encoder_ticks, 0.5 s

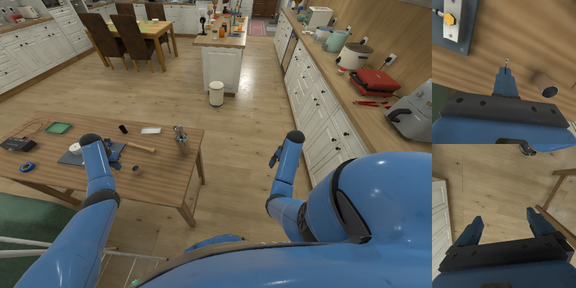R joints 40 16 97 0 -113 -40, 418 -500 40, 0 0 -100, 0 100 0, 94. L joints 17 44 54 0 -97 150, 651 389 53, 0 0 -100, -23 -97 0, 1. Torso joints 696. Base. Camera 103 -22 766, 60 -18 -78, -29 -96 0
2504,2230,3157,2048,757,1592,94,2240,2544,2661,2048,939,3753,1,696,0,0,2048

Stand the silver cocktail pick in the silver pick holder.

2504,2230,3157,2048,757,1592,94,2244,2440,2905,2152,981,3764,0,696,0,0,2048
